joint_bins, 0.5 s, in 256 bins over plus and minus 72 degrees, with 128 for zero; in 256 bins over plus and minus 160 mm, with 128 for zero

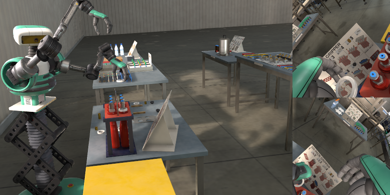R joints 125 15 -60 66 76 -104 34, 503 -31 693, 6 0 -100, 96 27 6, 38, tips 15 20 124, 21 74 125, 4 73 125, -13 74 122, -28 76 109. L joints 70 20 -42 96 41 -99 33, 562 55 390, -1 0 -100, -97 23 1, 44, tips 16 -18 124, 24 -78 125, 7 -76 125, -10 -43 56, -22 -41 51. Torso joints 288. Base. Camera 1000 -1754 799, -15 95 -28, 99 14 -5

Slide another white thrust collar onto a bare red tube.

128 128 128 128 128 128 128 102 128 128 128 128 128 128 128 128 128 128 128 128 128 128 128 137 105 108 99 121 144 139 77 128 128 128 128 128 128 128 128 128 128 128 128 128 128 128 127 128 128 128
